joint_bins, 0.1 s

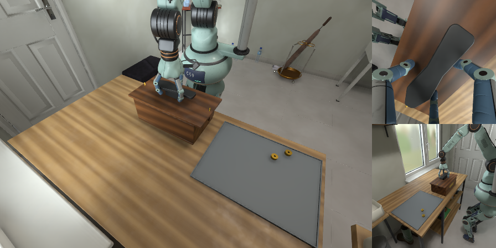R joints -14 21 109 -3 48 14, 412 107 161, -9 -3 -100, 100 4 -9, 87, tips 0 -52 147, 45 24 147, -44 25 147. Torso joints 268. Base. Camera 864 450 561, -59 -36 -72, -54 84 1

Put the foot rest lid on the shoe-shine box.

128 124 126 128 134 128 164 128 128 128 124 126 128 131 126 128 128 128 128 128
